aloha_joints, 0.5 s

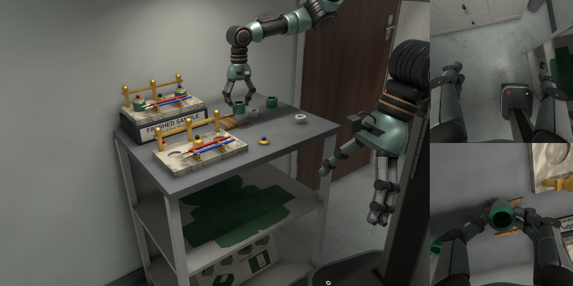R joints -10 44 98 46 -83 2, 382 -439 96, 4 5 -100, 100 5 4, 37, tips 0 -28 145, 12 26 146, -12 27 146. L joints -13 1 125 1 -88 91, 431 240 172, 42 0 -91, 0 -100 0, 126, tips 0 75 145, 12 -74 147, -12 -74 147. Torso joints 912. Base. Camera 782 636 534, -24 -85 -46, -95 30 -6
[-0.223, 0.023, 2.185, 0.021, -1.528, 1.585, 1.00, 0.000, 0.075, 0.145, 0.012, -0.074, 0.147, -0.012, -0.074, 0.147, -0.178, 0.762, 1.707, 0.797, -1.447, 0.034, 0.30, 0.000, -0.028, 0.145, 0.012, 0.026, 0.146, -0.012, 0.027, 0.146, 0.912, 0.000, 0.000, 0.000]

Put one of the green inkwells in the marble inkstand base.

[-0.224, 0.023, 2.186, 0.021, -1.527, 1.585, 1.00, 0.000, 0.075, 0.145, 0.012, -0.074, 0.147, -0.012, -0.074, 0.147, 0.096, 0.356, 1.603, 0.434, -1.645, -0.161, 0.18, 0.000, -0.012, 0.140, 0.012, 0.014, 0.143, -0.012, 0.014, 0.142, 0.912, 0.000, 0.000, 0.000]
